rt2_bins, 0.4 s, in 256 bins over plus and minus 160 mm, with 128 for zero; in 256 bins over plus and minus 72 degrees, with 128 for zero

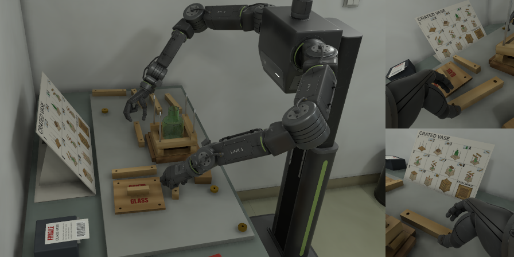R 580 -188 912, 0 47 -88, 100 1 0, 39, tips 13 13 105, 20 65 106, 5 65 105, -8 34 55, -18 33 50. L 514 230 913, -7 -35 -93, -98 21 0, 36, tips 12 -15 105, 20 -64 105, 6 -64 106, -8 -34 56, -18 -33 50. Base. Camera 770 1274 1788, -24 -82 -53, -97 25 5

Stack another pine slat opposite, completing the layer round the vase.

0 128 127 105 128 128 128 140 128 128 128 128 127 128 128 127 128 128 129 128 128 128 128 128 128 128 128 128 128 141 128 128 128 128 128 128 128 128 128 128 128 128 128 128 128 128 128 128
